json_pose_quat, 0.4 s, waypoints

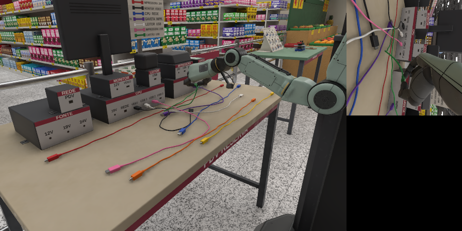R 4 -635 95, -56 -57 -59, 68 -73 6, 3, tips 21 40 129, 25 70 132, 8 54 76, -14 52 67. Base. Camera 879 -17 365, -70 -61 -37, -65 76 -3
{"arm": {"position": [0.004, -0.635, 0.095], "rotation": [0.190, 0.835, 0.315, -0.408], "gripper": 0.003, "thumb": [0.021, 0.040, 0.129], "index": [0.025, 0.070, 0.132], "middle": [0.008, 0.054, 0.076], "ring": [-0.014, 0.052, 0.067]}, "base": [0.000, 0.000, 0.000]}

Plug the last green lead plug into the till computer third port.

{"arm": {"position": [0.067, -0.657, 0.091], "rotation": [0.286, 0.734, 0.508, -0.347], "gripper": 0.000, "thumb": [0.025, 0.062, 0.117], "index": [0.028, 0.048, 0.118]}}
